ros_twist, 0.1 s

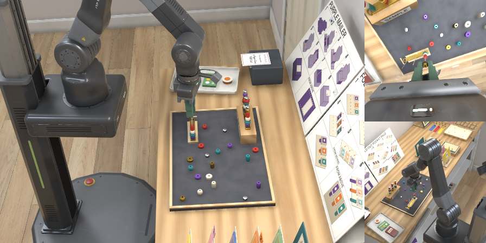R 426 -137 129, 0 0 -100, -17 -99 0, 14. Camera 597 -1517 1244, -11 76 -64, 99 9 -6

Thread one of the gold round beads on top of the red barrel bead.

twist: {linear: {x: 0.001, y: -0.001, z: -0.071}, angular: {x: 0.00, y: 0.00, z: 0.00}}
gripper: {position: 0.000}
